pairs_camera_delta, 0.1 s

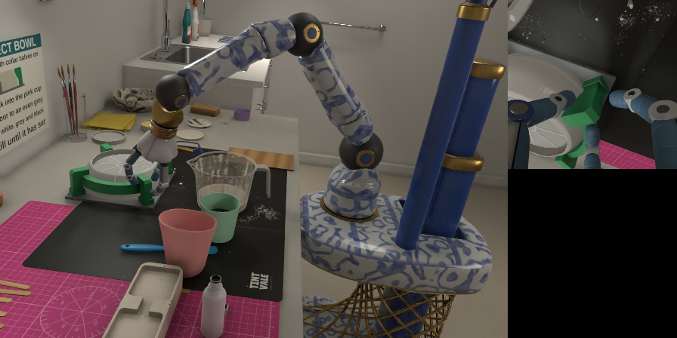R -254 32 1032, -34 76 55, -34 44 -83, 45, tips 0 -30 147, 26 15 146, -27 15 147. Base. Camera 549, 10 -91 -41

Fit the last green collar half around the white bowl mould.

position x=+5 y=-26 z=-14 rotation rx=+0.0 ry=+0.1 rz=+0.0 grip=+6 thumb thumb_x=+0 thumb_y=-3 thumb_z=+0 index index_x=+3 index_y=+1 index_z=+0 middle middle_x=-3 middle_y=+1 middle_z=+0 | base forward=+0 left=+0 turn_left=+0.0
